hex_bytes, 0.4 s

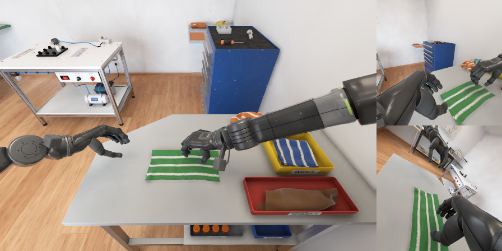R 21 483 354, -12 99 10, -86 -15 48, 40, tips 15 19 124, 21 74 125, 4 75 125, -13 75 121, -27 76 109. L -218 424 350, 68 73 4, -19 23 -95, 36, tips 15 -22 124, 21 -73 125, 4 -73 125, -12 -73 122, -27 -75 109. Base. Head 0 40. Camera 573, 0 68 73, 100 0 0

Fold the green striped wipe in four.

7DB8D684788887C5D795B8008008008008008008008008008008008008008008007E27BF71F7A39EE78FA09800800800800800800800800800800800800800800800800800800800800
